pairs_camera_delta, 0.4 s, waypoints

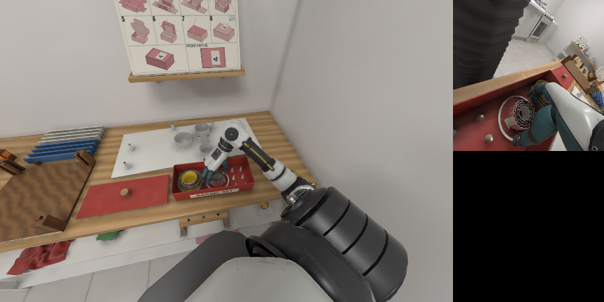R -42 105 655, -1 66 75, -78 47 -42, 85, tips 15 -4 124, 24 96 126, 7 97 126, -10 41 60, -22 40 54. Base. Camera 608, 2 -66 -75

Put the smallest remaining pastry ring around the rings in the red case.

position x=-11 y=-54 z=-14 rotation rx=+0.0 ry=+2.2 rz=+2.6 grip=-1 thumb thumb_x=+0 thumb_y=+1 thumb_z=+0 index index_x=+0 index_y=+1 index_z=+0 middle middle_x=+0 middle_y=+0 middle_z=+0 ring ring_x=+0 ring_y=-1 ring_z=+5 little little_x=+1 little_y=-1 little_z=+4 | base forward=+0 left=+0 turn_left=+0.0
